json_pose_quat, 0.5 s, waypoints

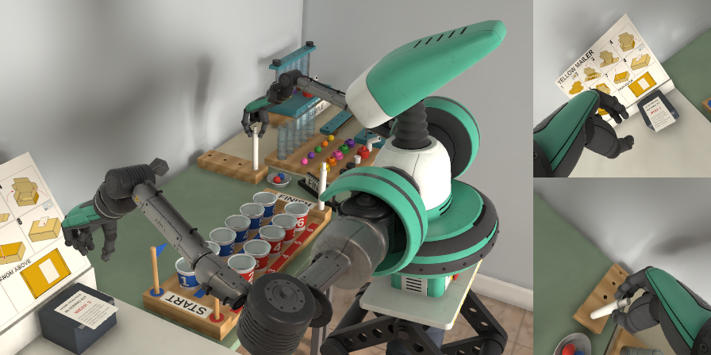R 662 -442 163, 1 0 -100, 99 12 1, 16, tips 15 31 124, 24 62 125, 6 62 125, -10 40 65, -21 39 59. L 491 435 311, 5 0 -100, -100 -1 -5, 28, tips 15 -25 124, 24 -68 125, 6 -69 125, -10 -40 66, -21 -39 59. Base. Camera -241 1103 998, 42 -76 -49, -87 -50 2
{"right": {"position": [0.662, -0.442, 0.163], "rotation": [0.003, 0.663, 0.748, 0.004], "gripper": 0.016, "thumb": [0.015, 0.031, 0.124], "index": [0.024, 0.062, 0.125], "middle": [0.006, 0.062, 0.125], "ring": [-0.010, 0.040, 0.065], "little": [-0.021, 0.039, 0.059]}, "left": {"position": [0.491, 0.435, 0.311], "rotation": [0.020, -0.712, 0.702, -0.018], "gripper": 0.028, "thumb": [0.015, -0.025, 0.124], "index": [0.024, -0.068, 0.125], "middle": [0.006, -0.069, 0.125], "ring": [-0.010, -0.040, 0.066], "little": [-0.021, -0.039, 0.059]}, "base": [0.000, 0.000, 0.000]}

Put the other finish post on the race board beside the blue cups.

{"right": {"position": [0.661, -0.442, 0.184], "gripper": 0.000, "thumb": [0.015, 0.036, 0.123], "index": [0.024, 0.060, 0.125], "middle": [0.006, 0.058, 0.124], "ring": [-0.010, 0.041, 0.061], "little": [-0.021, 0.040, 0.055]}, "left": {"ring": [-0.010, -0.041, 0.065], "little": [-0.022, -0.040, 0.058]}}
